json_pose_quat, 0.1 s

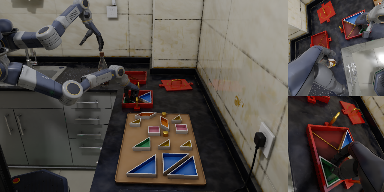R 687 -16 28, -5 -3 -100, 92 38 -6, 2, tips 15 38 124, 23 55 126, 7 55 125, -10 42 56, -22 42 51. L 514 181 322, -37 0 -93, -93 0 37, 96, tips 15 12 123, 21 -106 124, 4 -106 125, -13 -107 122, -28 -104 102. Base. Camera 319 -1216 684, 32 84 -45, 94 -35 0
{"right": {"position": [0.687, -0.016, 0.028], "rotation": [0.012, -0.556, -0.831, 0.028], "gripper": 0.002, "thumb": [0.015, 0.038, 0.124], "index": [0.023, 0.055, 0.126], "middle": [0.007, 0.055, 0.125], "ring": [-0.010, 0.042, 0.056], "little": [-0.022, 0.042, 0.051]}, "left": {"position": [0.514, 0.181, 0.322], "rotation": [0.134, 0.695, -0.693, -0.135], "gripper": 0.096, "thumb": [0.015, 0.012, 0.123], "index": [0.021, -0.106, 0.124], "middle": [0.004, -0.106, 0.125], "ring": [-0.013, -0.107, 0.122], "little": [-0.028, -0.104, 0.102]}, "base": [0.000, 0.000, 0.000]}

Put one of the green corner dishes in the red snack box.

{"right": {"gripper": 0.008, "thumb": [0.015, 0.035, 0.124], "index": [0.023, 0.058, 0.126], "middle": [0.007, 0.058, 0.125], "ring": [-0.010, 0.042, 0.057]}}
